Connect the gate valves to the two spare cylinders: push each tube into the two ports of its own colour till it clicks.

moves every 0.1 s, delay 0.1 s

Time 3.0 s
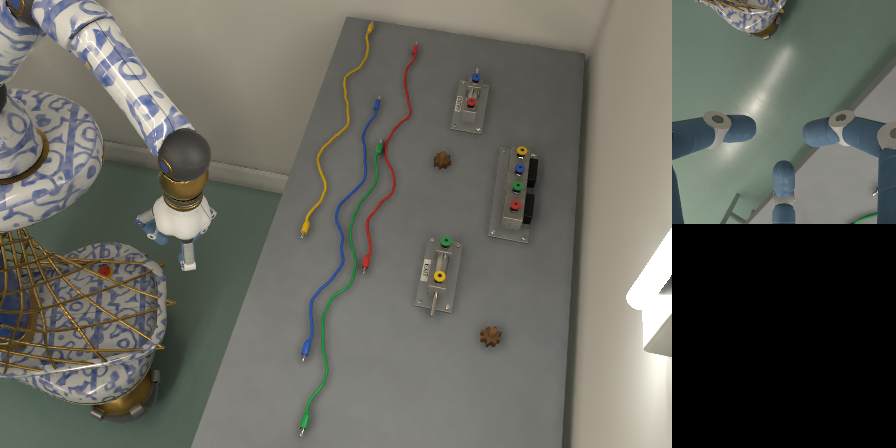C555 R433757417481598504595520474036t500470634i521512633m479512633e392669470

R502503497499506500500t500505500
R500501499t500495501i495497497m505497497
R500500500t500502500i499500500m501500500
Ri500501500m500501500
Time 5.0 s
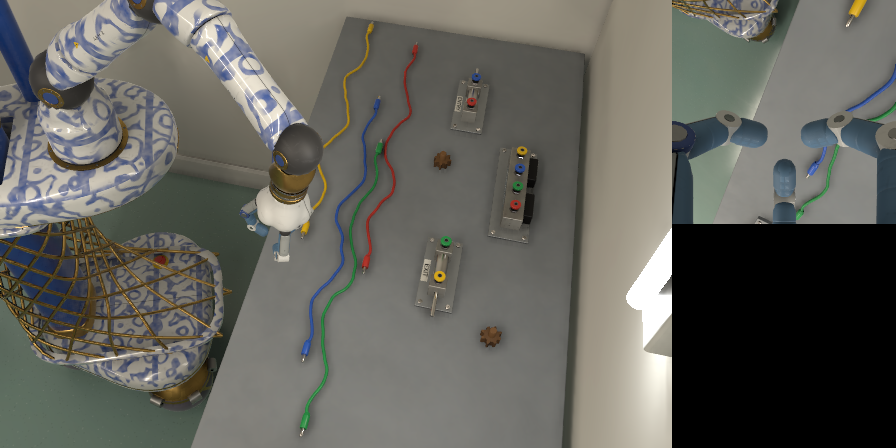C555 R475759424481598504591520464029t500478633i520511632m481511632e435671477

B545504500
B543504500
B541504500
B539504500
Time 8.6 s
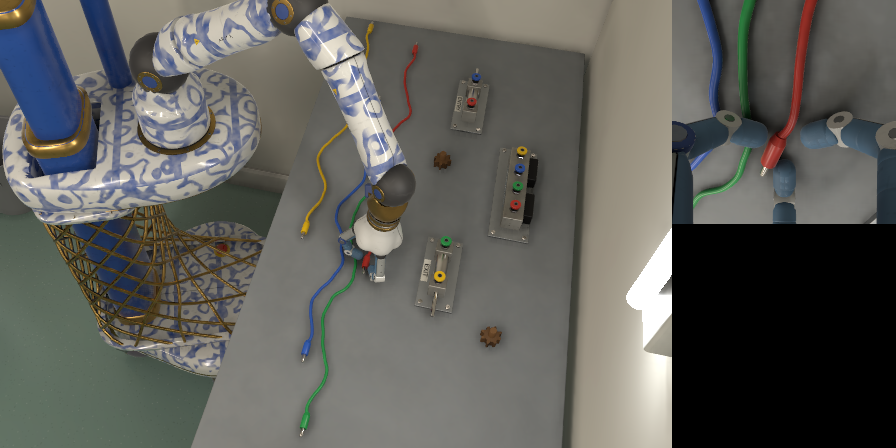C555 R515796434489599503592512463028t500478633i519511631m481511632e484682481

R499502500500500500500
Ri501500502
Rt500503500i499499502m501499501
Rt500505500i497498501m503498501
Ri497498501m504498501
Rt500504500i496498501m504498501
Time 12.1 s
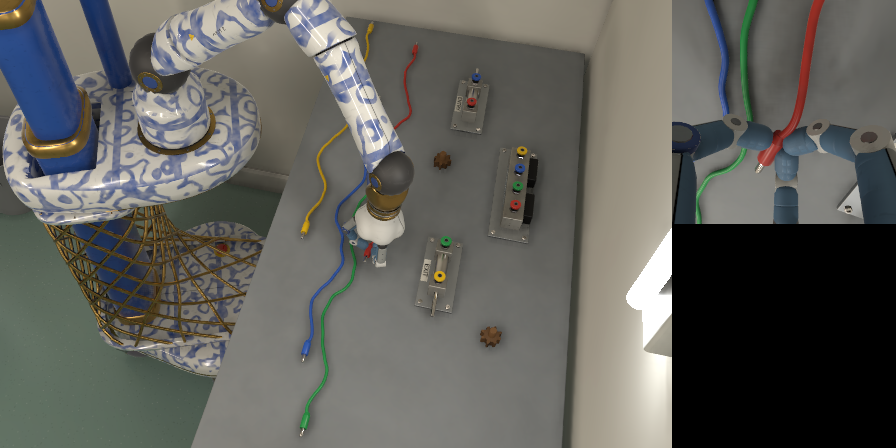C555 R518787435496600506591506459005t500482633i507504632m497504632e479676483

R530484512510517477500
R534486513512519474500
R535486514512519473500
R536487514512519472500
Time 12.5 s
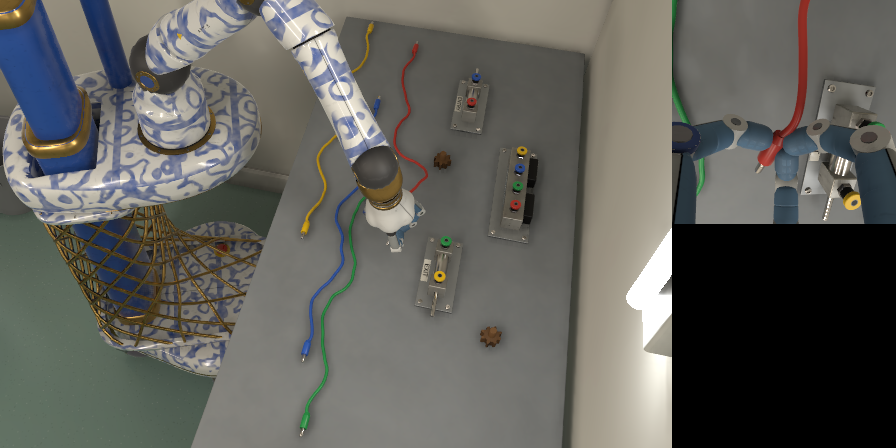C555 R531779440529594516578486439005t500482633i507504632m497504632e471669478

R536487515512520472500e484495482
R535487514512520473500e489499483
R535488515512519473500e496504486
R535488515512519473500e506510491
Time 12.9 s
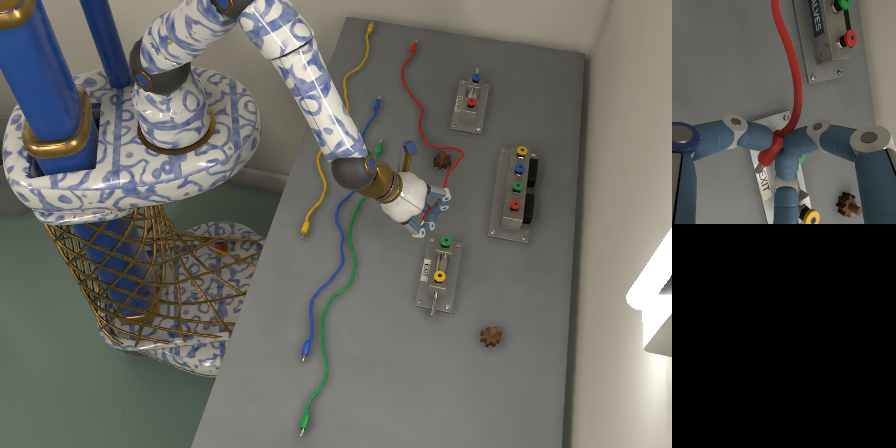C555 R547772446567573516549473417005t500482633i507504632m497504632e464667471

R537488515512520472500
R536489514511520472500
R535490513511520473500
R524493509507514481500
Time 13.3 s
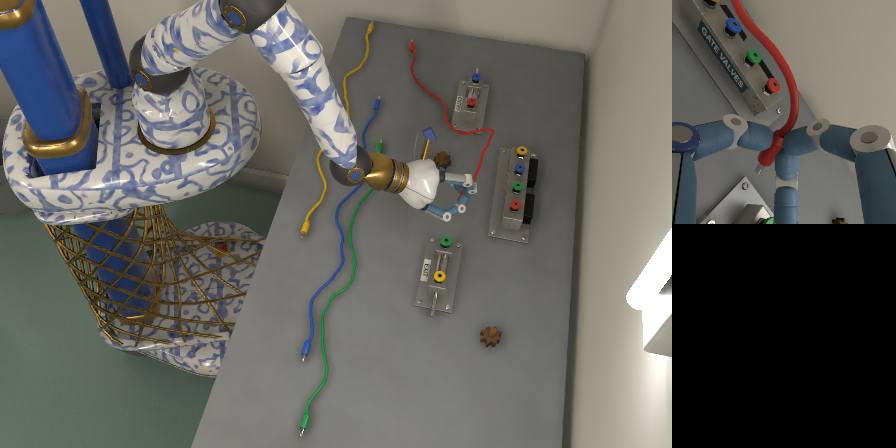C555 R563766452592540503514476404005t500482632i507504632m497504632e469672470

R514497506504508489500
R508498503502505493500
R508499503502504494500
R508499503502504495500
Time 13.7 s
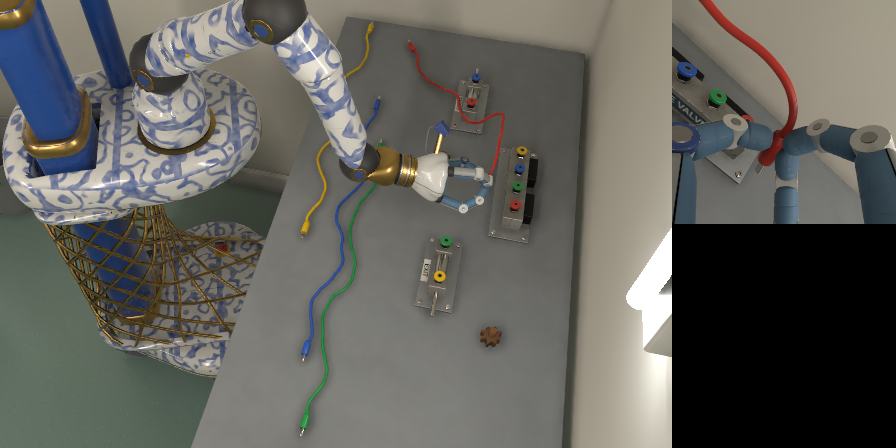C555 R571764454597521491495482402005t500482632i507504632m497504632e476678471

R508499504502504495500e503508492
R507499504502503495500e499510482
R505513508503502497500e492525455
R506512509503502497500e476543424
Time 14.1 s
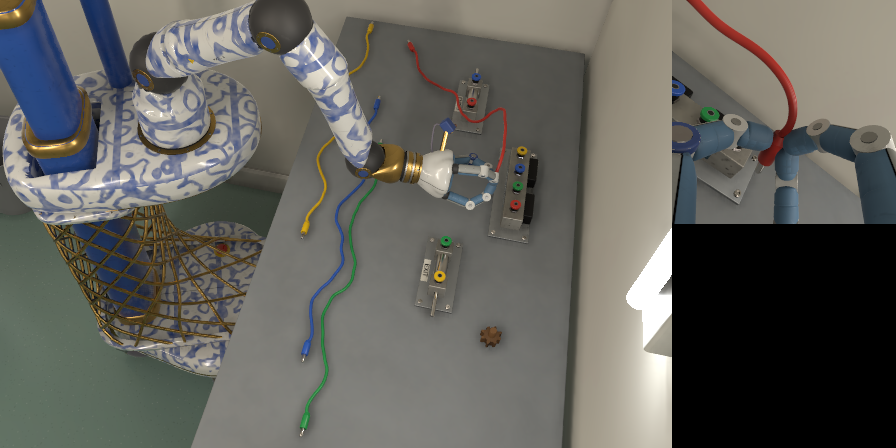C555 R574763455598515486488485402005t500482632i507504632m497504632e478681468

R513491501503505492500e461565409
R524480495503507487500e471576431
R529490495504508487500e498567471
R527506498503505491500e513543497
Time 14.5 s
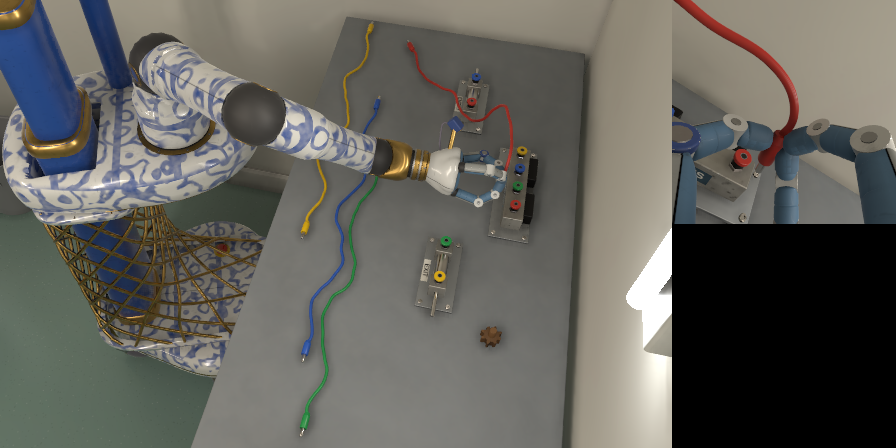C555 R580763456598506479480491402005t500482632i507504632m497504632e467704439

R520511499e514526505
R511510499500500498500
R505508500
hold
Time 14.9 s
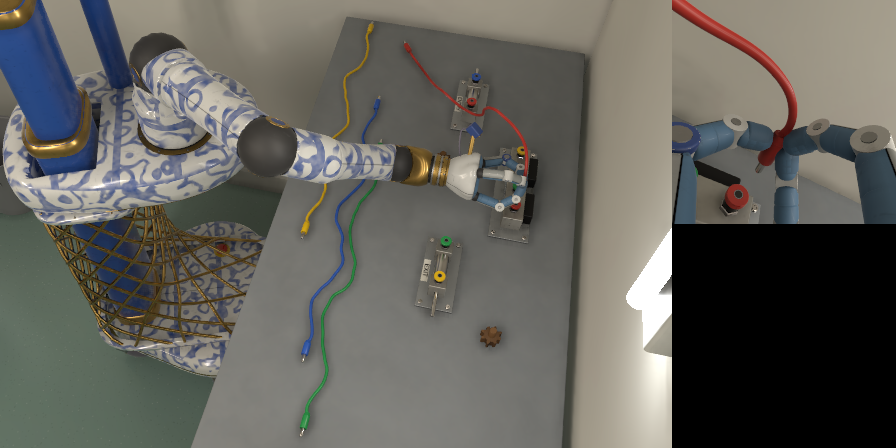C555 R589766455597499475475495403005t500482632i507504632m497504632e471718439

hold
hold
hold
hold
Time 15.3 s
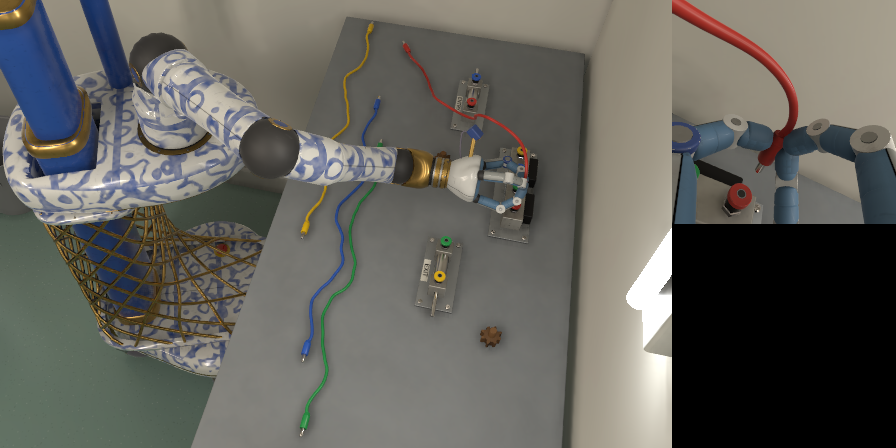C555 R589767455597499475475495403005t500482632i507504632m497504632e472718439

hold
hold
hold
hold
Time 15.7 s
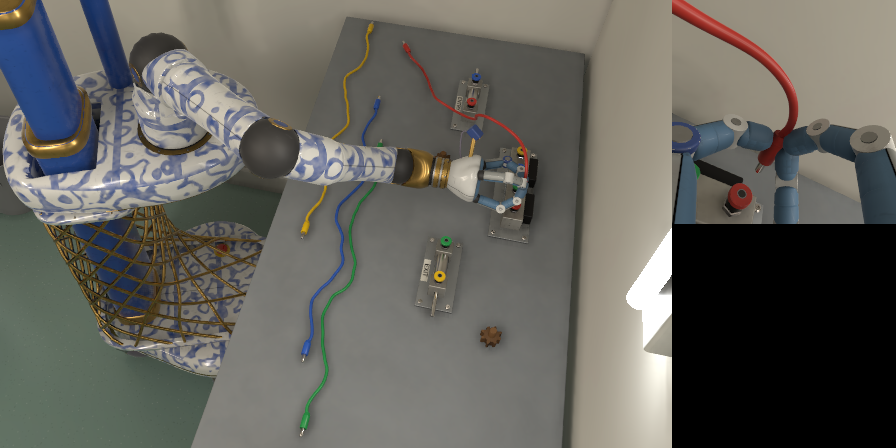C555 R589767455597499475475495403005t500482632i507504632m497504632e472718439

R498504500503500500500
R497509500506500500500
R497512500507500500500
R498511499507500501500
R499509499
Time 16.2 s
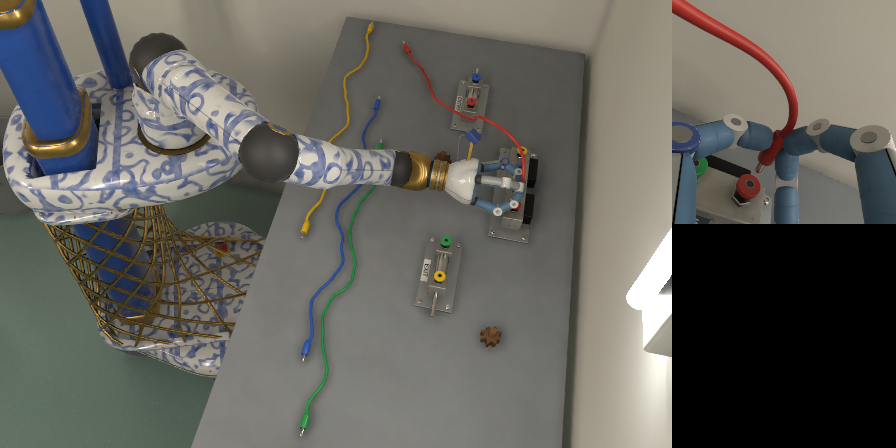C555 R588770455597500475475502403005t500482632i507504632m497504632e471721438

R499507499502500500500
R500507500
R500507500
hold
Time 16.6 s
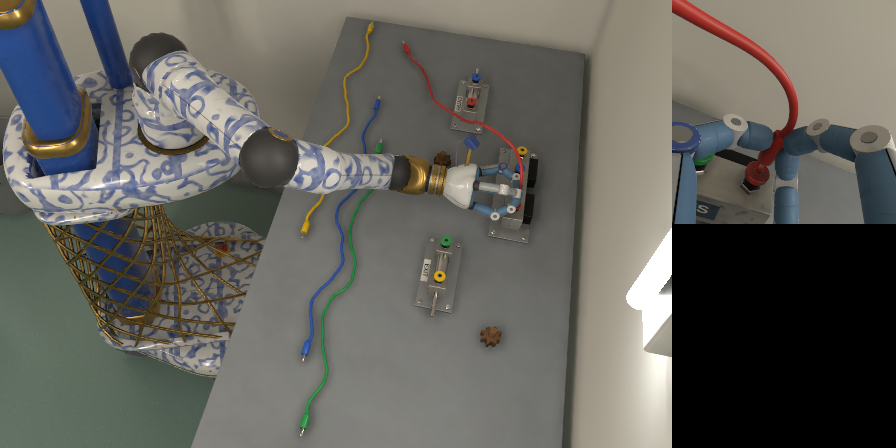C555 R588774455597502475475506403005t500482632i507504632m497504632e471723438

hold
hold
hold
hold
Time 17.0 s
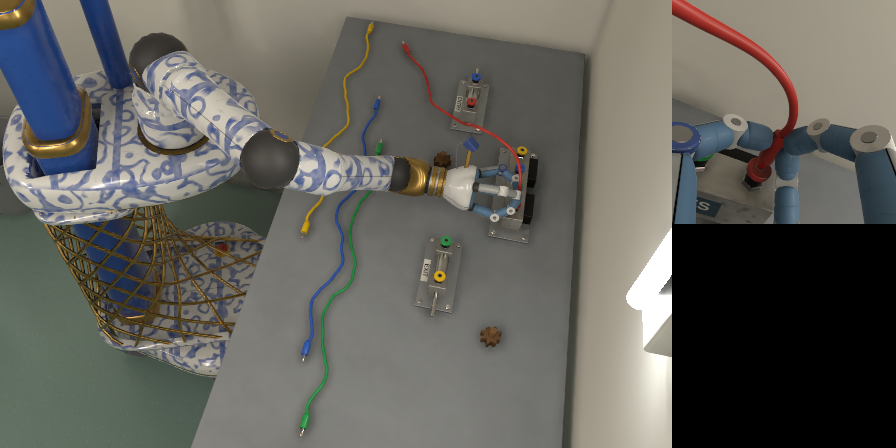C555 R588775455597502475475506403005t500482632i508504632m497504632e471724438

R500503500
R500504500
R500504501
R500505501e498506498
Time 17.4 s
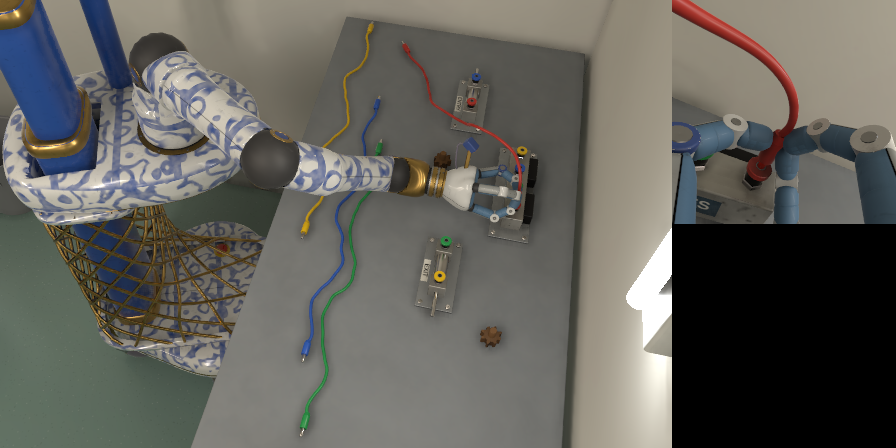C555 R588775455597501475475506403005t500482632i508504632m497504632e472724438

Re498506498
hold
hold
hold
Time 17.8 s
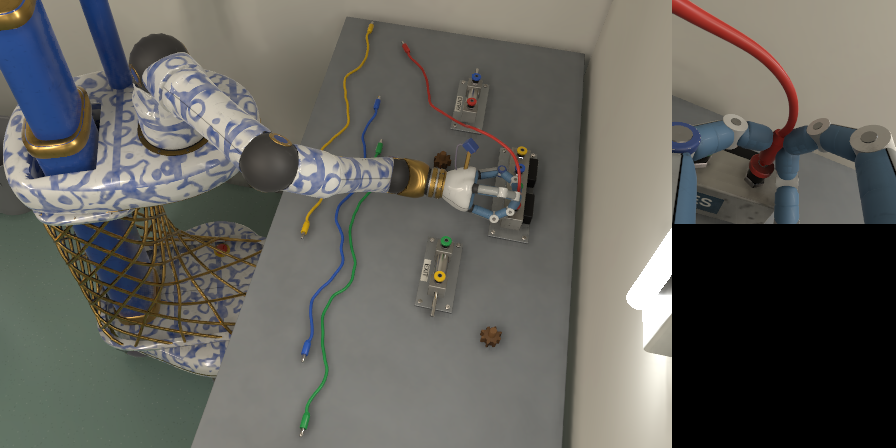C555 R588776455597502475475506403005t500482632i508504632m497505633e471726437

R500501500
R500500500
R500499500
Ri481490483
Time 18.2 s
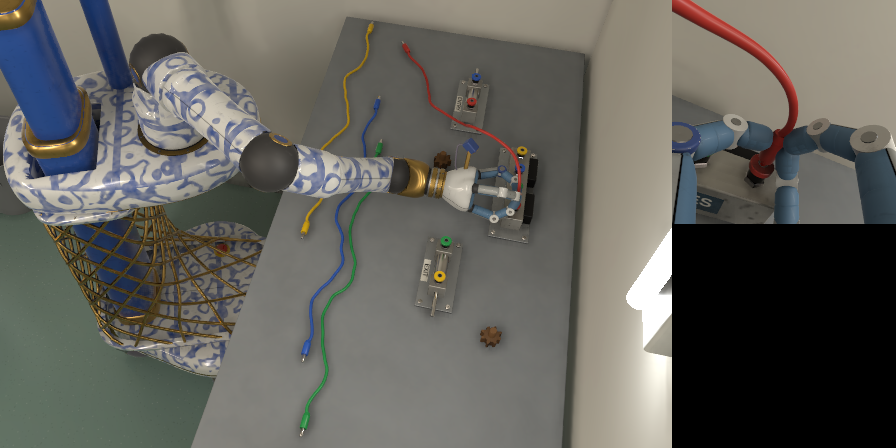C555 R588776455597502475475506403005t500482632i508504632m497505633e471725437

R500498500t500512493i487493489m511491488
Rt500506497i498500496m498498496
Rt500501500i507504500m489503500
Ri508505500m488504500
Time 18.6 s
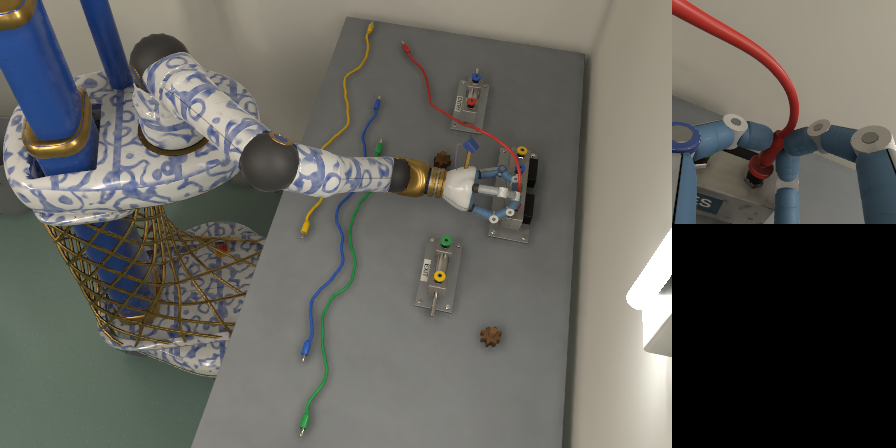C555 R588776455597502475475506403007t500482633i507505632m495506632e471725437

Ri509504502m488503501
R500500500i507503502m491502501
Ri502501501m493501501
R500501500499500500500
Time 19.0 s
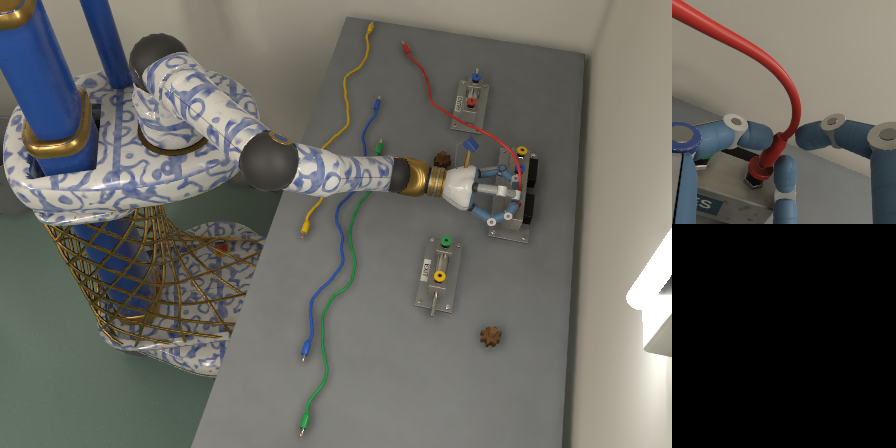C555 R588775455597502475475505403020t500482633i516509633m485510632e471725437

R501499500496500500500i499499500
R502496501492500500500
R503494501490500500500m498499501
R502494501491500500500i499500500m503499500
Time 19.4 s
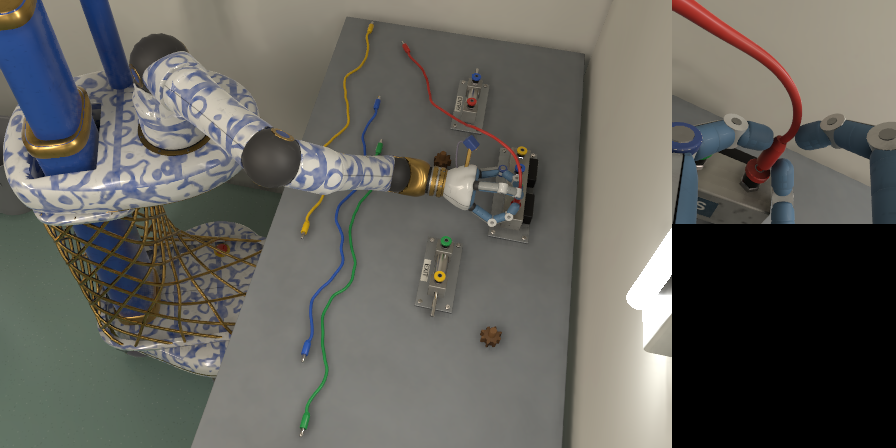C555 R588774455597500475475497403022t500482633i516509633m480510633e472724438

R501496501494500500500m504499500
hold
hold
R500500500m501500500
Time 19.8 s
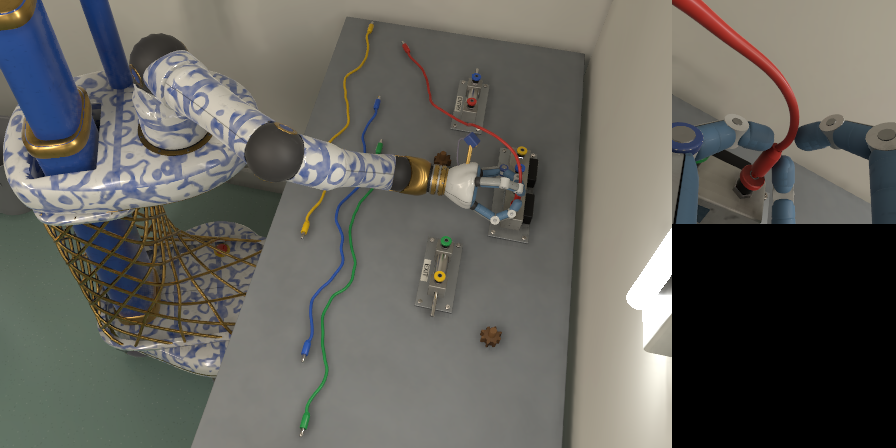C555 R589773455597498475475490404019t500483633i515509633m484509633e473722440

Rm501500500
Rt500502500i498498500m503499500
Rt500505500i496497500m505498500
Rt500502500i496497500m505497500
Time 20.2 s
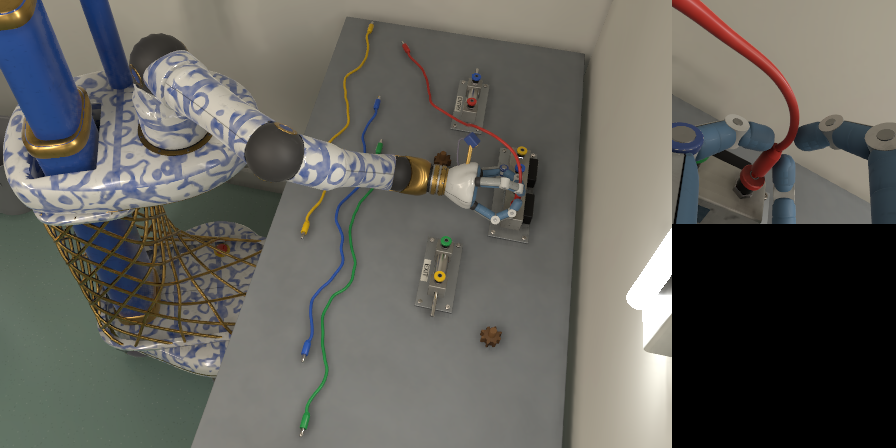C555 R589773455597498475475490404017t500484633i514508633m485508633e473722440

Rt500499500i495497500m500499500
Ri494497499m499500499
Ri494497499
Ri493497498
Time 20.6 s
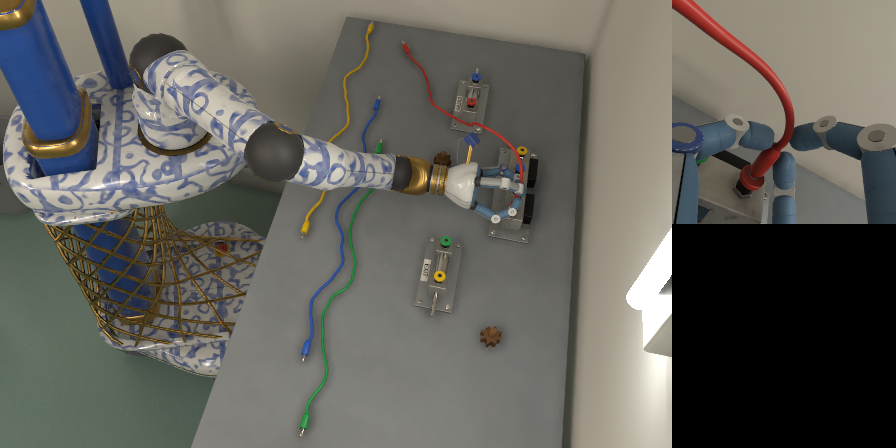C555 R589773455597498475475490404014t500483633i511506634m487508633e473722440

Ri494496498
Ri494496498
Rt500501499i498498498
Rt500512493i485491487m514492490
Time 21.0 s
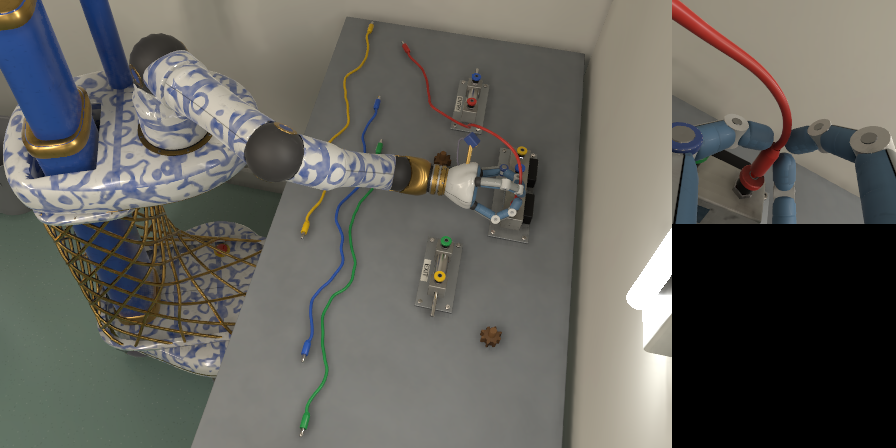C555 R589773455597498475475491404012t500482633i508505634m487508633e473722440

Rt500522484i475485471m525485476
Rt500527477i470482459m529483466
Ri471483462m525483470
Rt500524480
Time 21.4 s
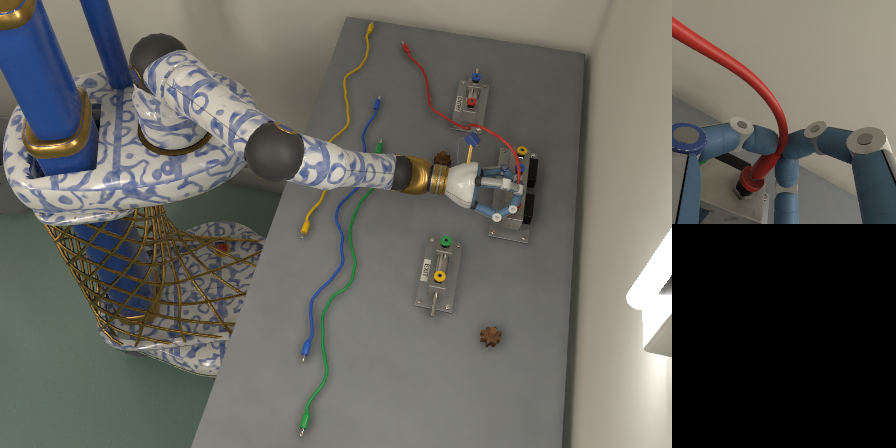C555 R589773455597498475475491404002t500487630i505503630m494506629e473722440

R500503500i471483464
R500505500t500524480m525483469
R500507499
R500510499t500525479m525482468
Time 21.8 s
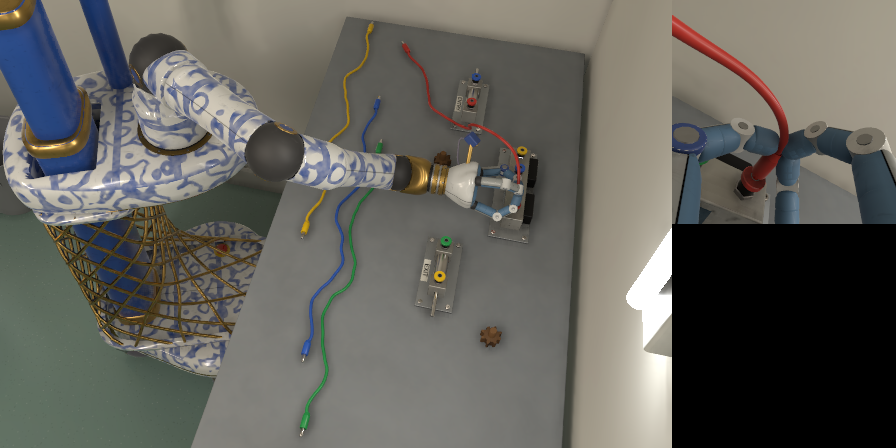C555 R589773456597498475475491404002t500487631i505503631m495507630e474722440

R500512499i471482463
R500514499i470482463
R500515499m525482467
R500515500i470482462
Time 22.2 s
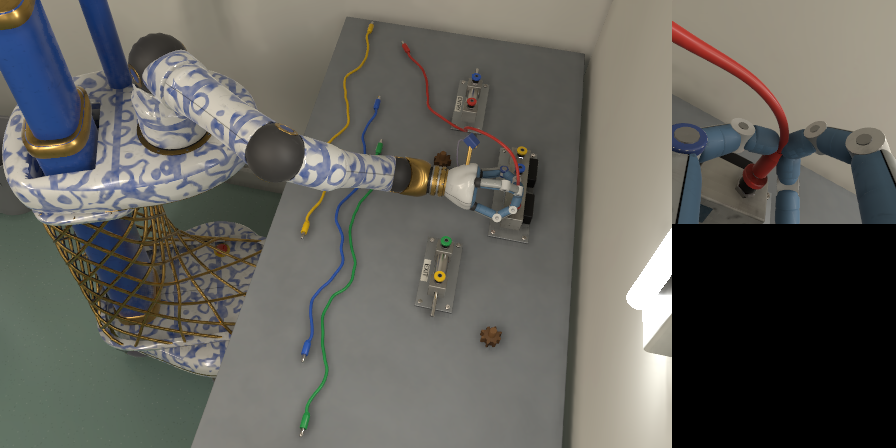C555 R589774455597498475475491404002t500487631i505503631m495507630e474723440

R499512500t500526477m525482466
Ri470482461
hold
hold
R499506500
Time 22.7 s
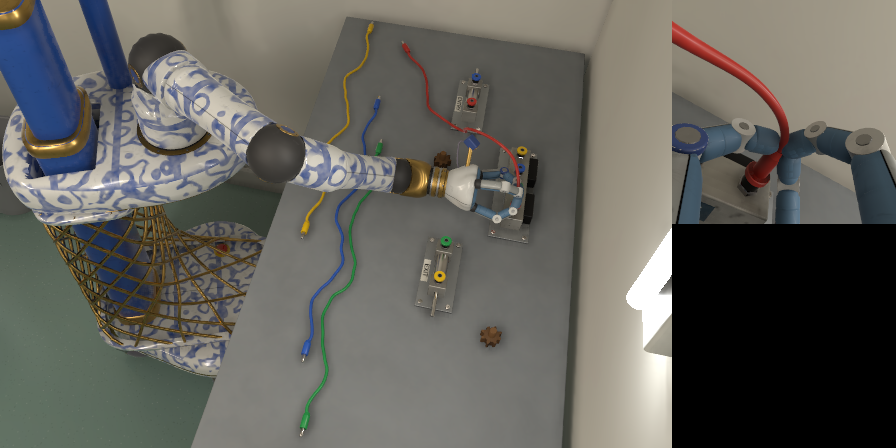C555 R589774455597498475475491404002t500488632i505503631m495507631e474724440

R500501500e498499498
R500498500e498499498
R500496500e499499499
R500496500
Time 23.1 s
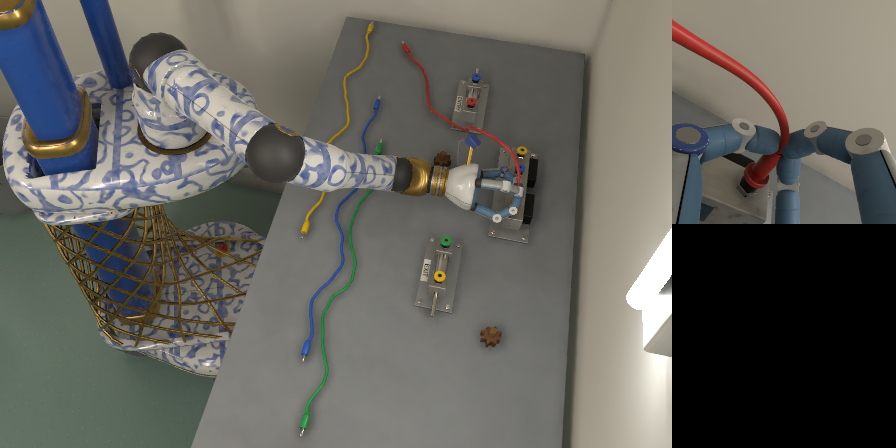C555 R589774455597499475475491404001t500488632i505503631m495507631e474723440

hold
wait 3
R499497501
hold
hold
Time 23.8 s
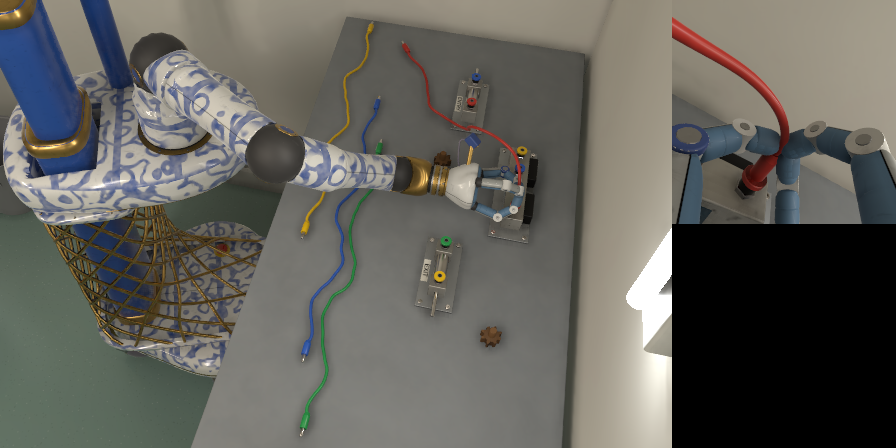C555 R589773455597499475475491404001t500488631i505503631m495506631e473723440

Rt500525478i470482462
R499498500t500519484i476486474m519486477
R498498501t500506495i494496492m505494493
R497498501t500496500i508504500m492501501
R495497502t500495501i511505502m491502502
R491496503t500498501i510503502m495500502
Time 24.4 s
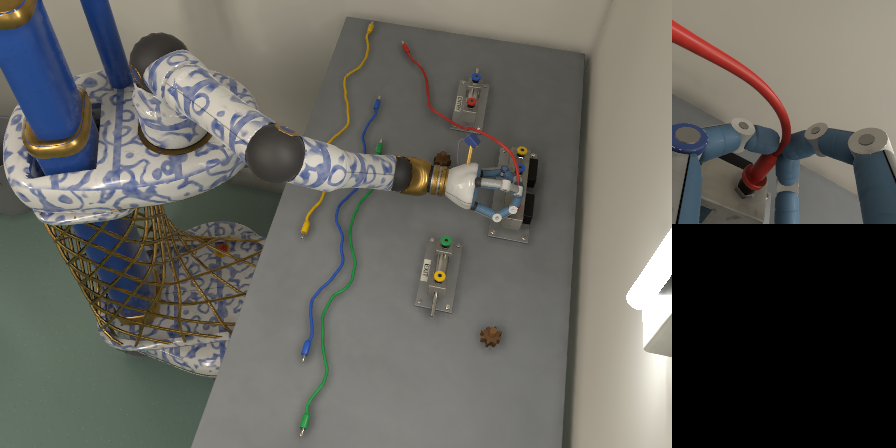C555 R589773455597498475475491404003t500487632i504505631m493507630e473722440

R484496507499499502500t500495501i512504502m492503502
R478494510497498503500t500491500i510505500m491505501
R473491519493495506500t500492500i507504500e489475496
R472490527488491509500i503502500e489468499
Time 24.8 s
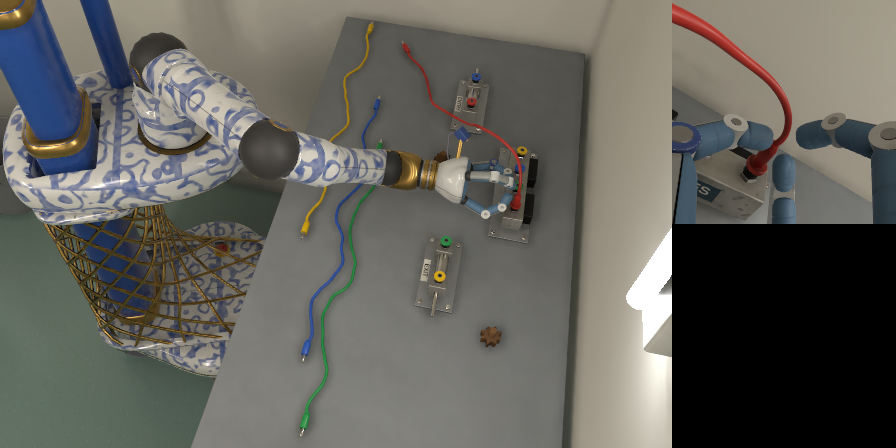C555 R583771458597500476477488404023t500480633i518510633m484509633e471717438

R473491535483486511500
R475493541478483513500
R478496543476480512500e501445530
R480497543475478511500e505442543
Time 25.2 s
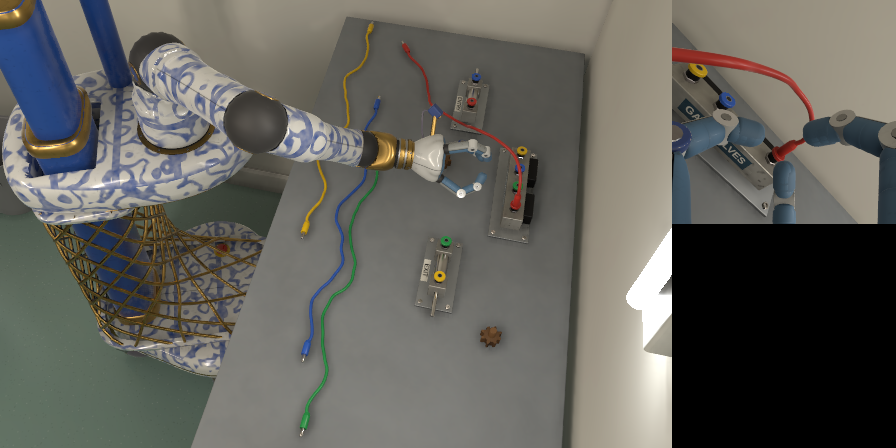C555 R572768473599511492497464407033t500476633i521512633m479512633e467701441

R481498541475478509500e507447550
R482497540474477506500e505454551
R483498539474476504500e501466542
R484498537474477503500e499473538
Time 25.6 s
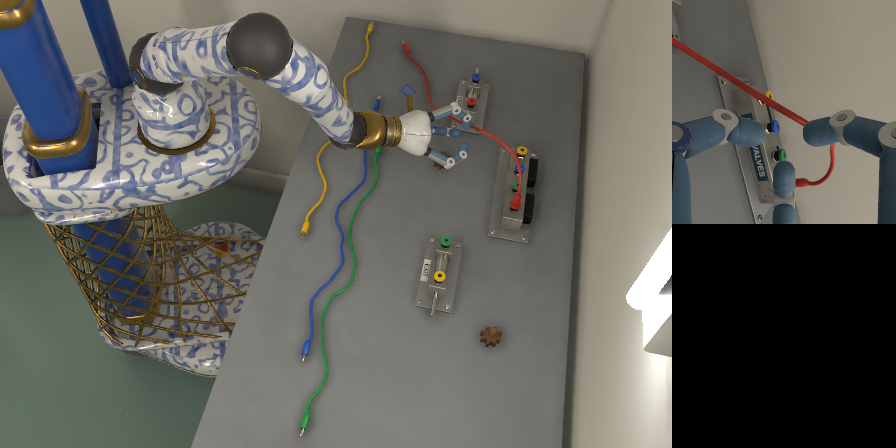C555 R564767491595525517530435430033t500476633i521512633m479512633e470679460

R485499536475477501500e498478534
R486499537475477499500e499481535
R487500536475477498500e497484532
R487499536474476497500e496485532
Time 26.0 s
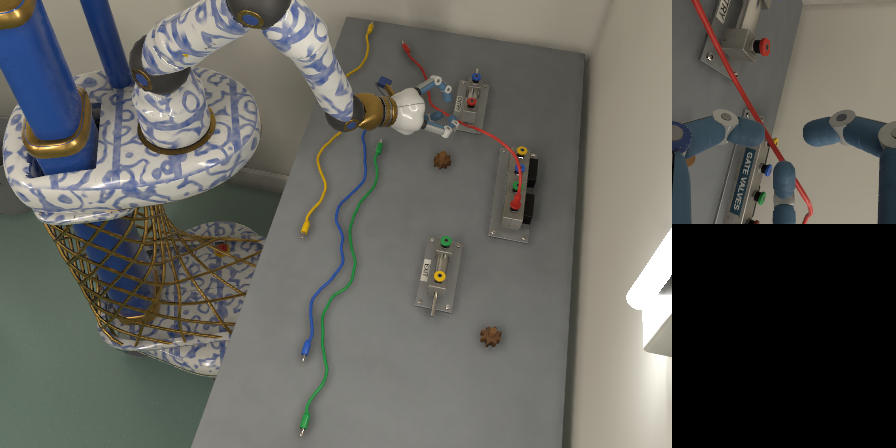C555 R557767507586537536548417472033t500476633i521512633m479512633e470670475

R488500535474476496500e496486534
R489500535475477495500e496487537
R489501535475477495500e494489537
R490501534475477495500e492490536
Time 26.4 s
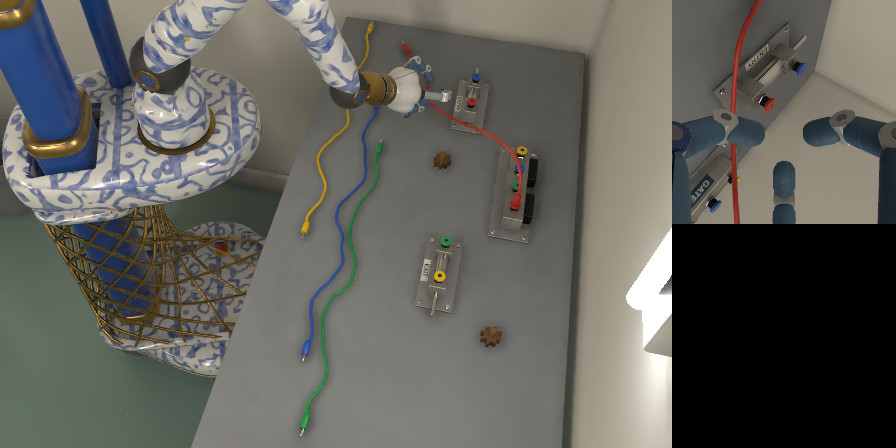C555 R552767523574549547544413521033t500476633i521512633m479512633e469664489

R491500534474477494500e491491535
R492500534475477495500e490492532
R492501534475477496500e490494529
R493502534475477496500
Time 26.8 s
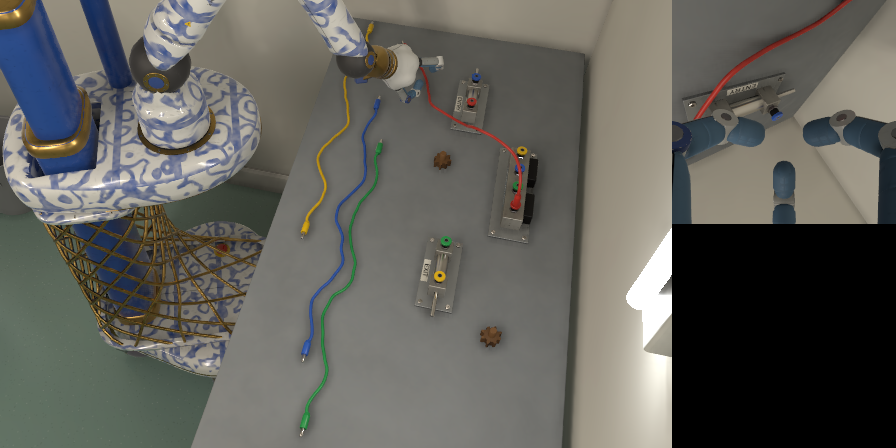C555 R548767537561562549523426564033t500476633i521512633m479512633e466660504

R493503535475476497500
R494502534475476498500
R496502533476477499500e496502530
R497502533477477500500e494506546
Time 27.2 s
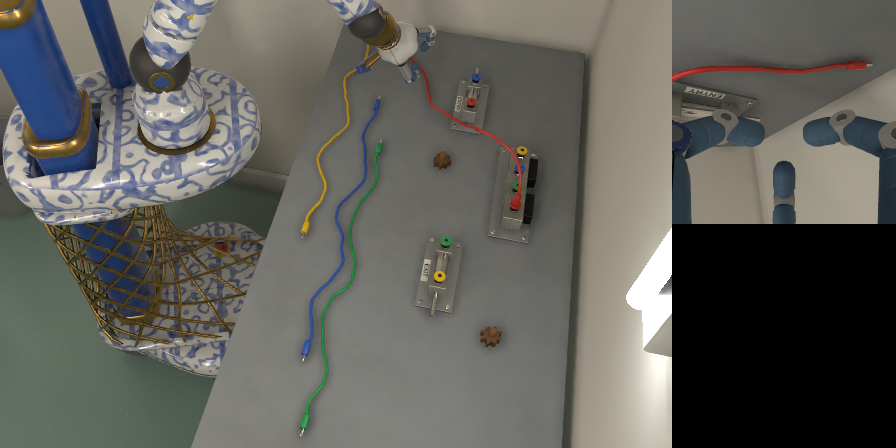C555 R545769552547577543494455589033t500476633i521512633m479512633e463659512

R498504534477476502500e493512554
R498504533477475503500e494518554
R499505534477474505500
R501505535478474507500
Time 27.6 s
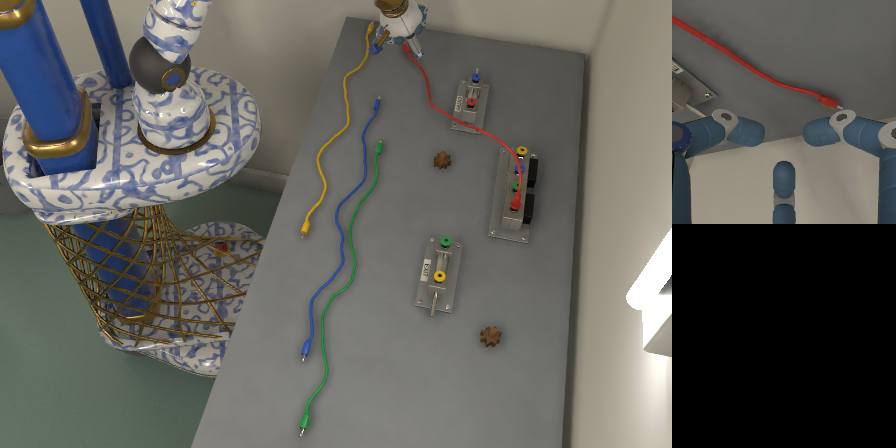C555 R544770566532590529461484591033t500476633i521512633m479512633e461664533

R503506534480474510500
R504508534483475511500
R504513528487479510500
R504519523490483509500
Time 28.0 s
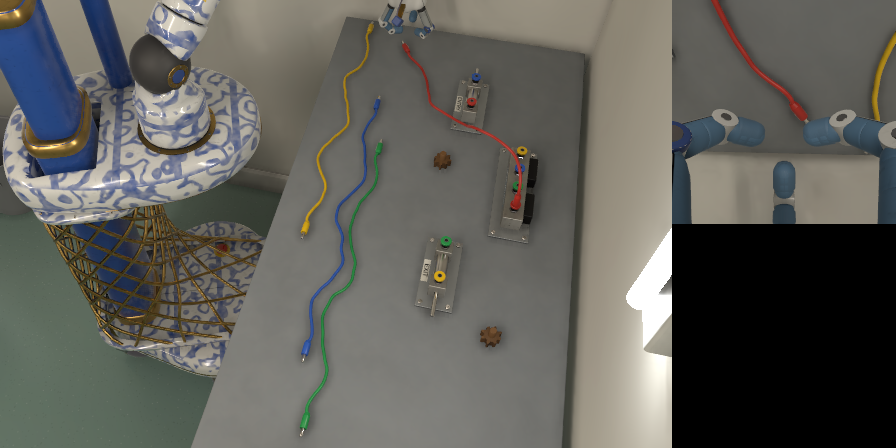C555 R544773580512599510431501572033t500476633i521512633m479512633e467679548

R503523516494489507500
R502524509497494504500
R500520504
R500514501
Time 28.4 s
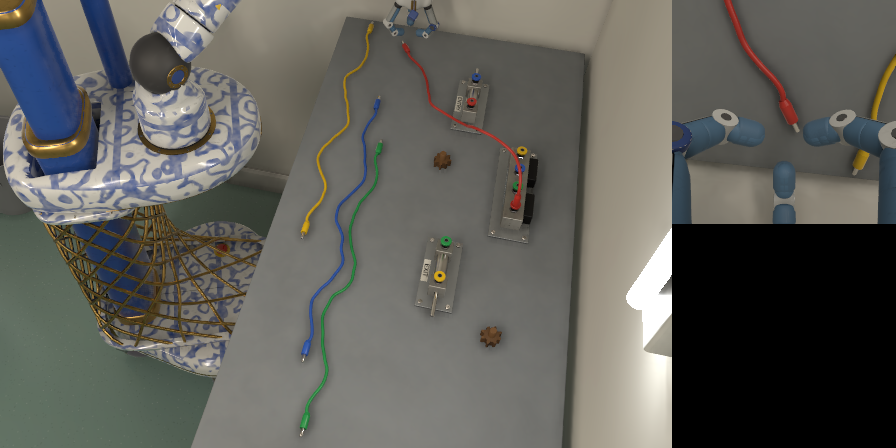C555 R545782587500600500419500558033t500476633i521512633m479512633e475695553

R500508499
hold
R500500500
hold
